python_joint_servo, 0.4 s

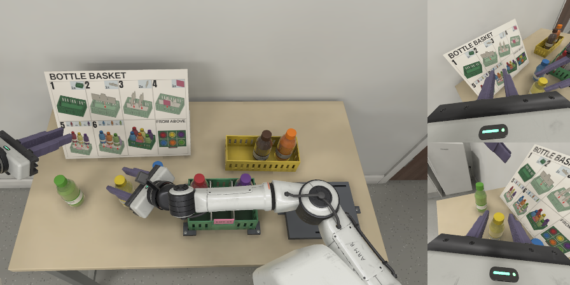R joints 92 -14 -96 69 -131 41 56, 540 317 948, 54 65 -53, 77 -64 0, 56. L joints 90 64 -71 52 -52 72 -59, 642 444 1049, 62 -60 -51, -70 -72 0, 22. Torso joints 278. Base. Camera 112 141 1812, 51 -10 -85, -15 -99 3
right.servo_j([1.605, -0.250, -1.668, 1.207, -2.281, 0.718, 0.975])
right.gripper.move(0.056)
left.servo_j([1.570, 1.112, -1.236, 0.903, -0.915, 1.253, -1.037])
left.gripper.move(0.022)
torso.move(0.278)
base.move(0.000, 0.000, 0.000)

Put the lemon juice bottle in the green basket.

right.gripper.move(0.000)
